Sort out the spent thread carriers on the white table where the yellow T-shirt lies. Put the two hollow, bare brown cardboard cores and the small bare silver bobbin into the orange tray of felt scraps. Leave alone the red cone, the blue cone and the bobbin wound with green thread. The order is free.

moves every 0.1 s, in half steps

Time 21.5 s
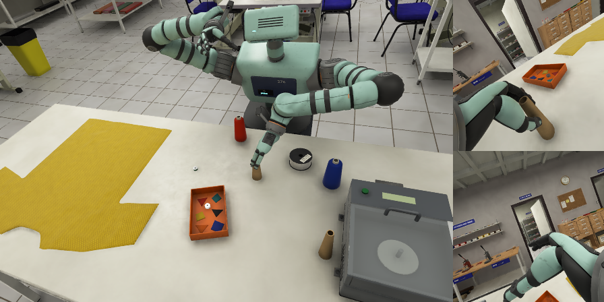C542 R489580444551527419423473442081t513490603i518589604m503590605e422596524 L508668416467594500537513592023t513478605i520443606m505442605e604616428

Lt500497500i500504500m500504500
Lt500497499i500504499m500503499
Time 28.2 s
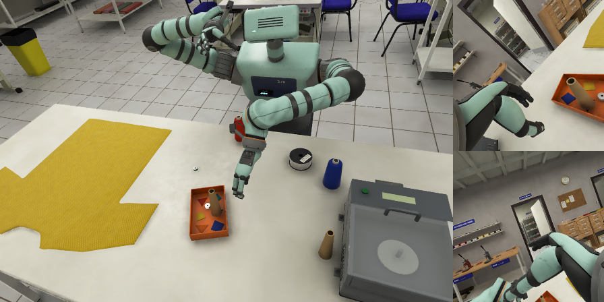C542 R489580444551527419423473442081t513490603i518589604m503590605e422596524 L498652375494599491537511592040t512487604i520435605m505435605e579610430

L597500463492498483500e553504490
L593502456494498481500e543510493
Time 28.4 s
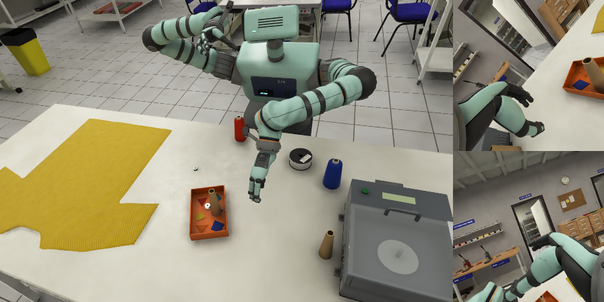C542 R489580444551527419423473442081t513490603i518589604m503590605e422596524 L509652371500599487537512592040t512487604i520435605m505435605e586610430

L590502450494498481500e531506495
L587500445492496483500
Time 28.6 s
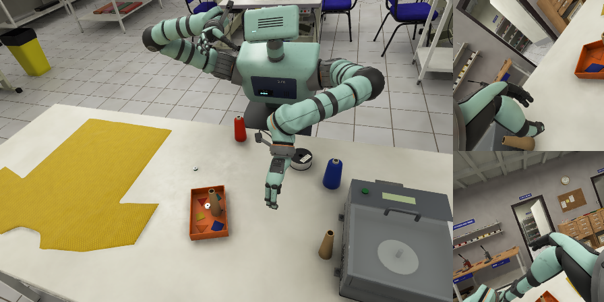C542 R489580444551527419423473442081t513490603i518589604m503590605e422596524 L519653365507599485537511592040t512487604i520435605m505435605e591610429

L583500443492496483500
L579502440492498483500
